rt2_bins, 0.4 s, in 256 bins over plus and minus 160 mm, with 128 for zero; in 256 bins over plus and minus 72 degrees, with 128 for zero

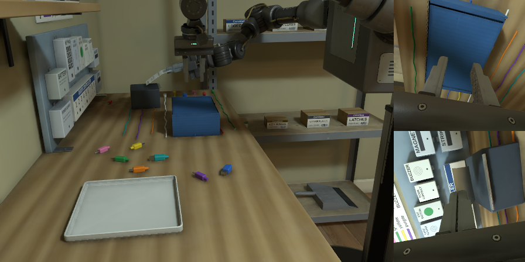R 673 -334 137, 97 -4 -25, -25 -6 -97, 0. L 557 -12 168, 1 -14 -99, 99 12 0, 34. Base. Camera 489 1053 371, 6 -94 -33, -100 -5 -2

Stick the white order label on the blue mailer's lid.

0 132 195 134 132 123 178 255 127 128 128 128 128 128 175 128 128 128
